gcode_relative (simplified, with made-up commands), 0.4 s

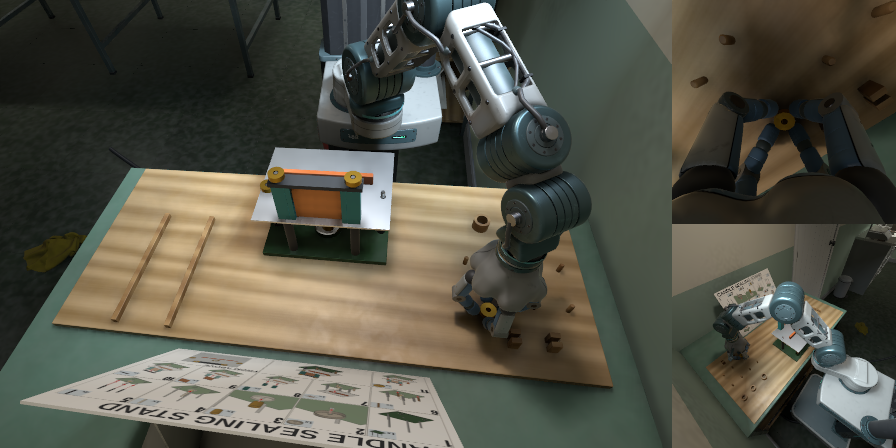R 614 231 880, 0 0 -100, 100 -7 0, 26, tips 0 -23 157, 22 0 158, 0 22 158, -22 0 158. Base. Camera 927 31 1500, -61 -9 -78, -7 100 -6

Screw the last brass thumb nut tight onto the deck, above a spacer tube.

G91 G1 X0.0 Y0.0 Z0.0 A0.0 B0.0 C0.0 S6.5
M100 (thumb) 0.0 4.8 -1.6
M100 (index) -8.4 0.0 -3.2
M100 (middle) 0.0 -8.0 -3.3
M100 (ring) 7.5 0.0 -3.3
